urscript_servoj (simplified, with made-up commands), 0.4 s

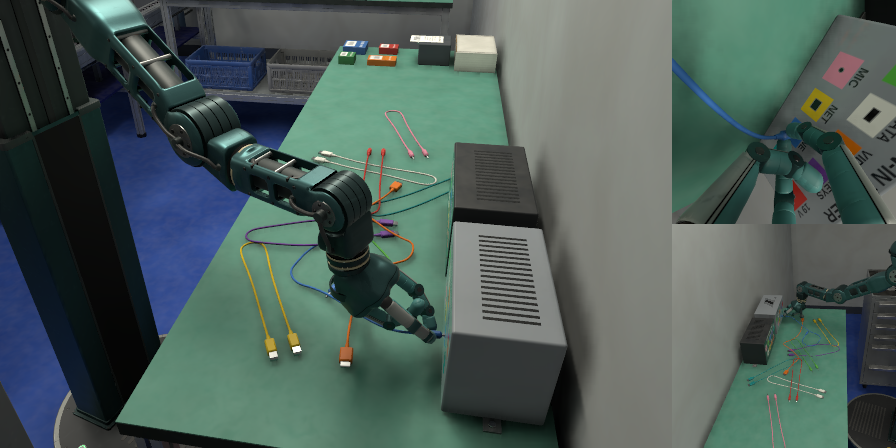R joints 14 50 42 3 -86 -29, 725 -100 901, 71 19 -68, 66 18 73, 19, tips 0 29 106, 10 6 154, -11 6 154. Torso joints 691. Base. Camera 869 -691 1488, -36 75 -56, 91 42 -1
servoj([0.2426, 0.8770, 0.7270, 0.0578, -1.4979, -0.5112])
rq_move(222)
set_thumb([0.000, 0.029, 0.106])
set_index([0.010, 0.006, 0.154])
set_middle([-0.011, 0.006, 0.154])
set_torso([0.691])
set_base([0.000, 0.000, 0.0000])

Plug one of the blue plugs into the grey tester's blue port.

servoj([0.2286, 0.9764, 0.5105, 0.0582, -1.3727, -0.5041])
rq_move(247)
set_thumb([0.000, 0.029, 0.105])
set_index([-0.005, -0.003, 0.146])
set_middle([0.004, -0.002, 0.146])
set_base([0.000, 0.000, -0.0002])
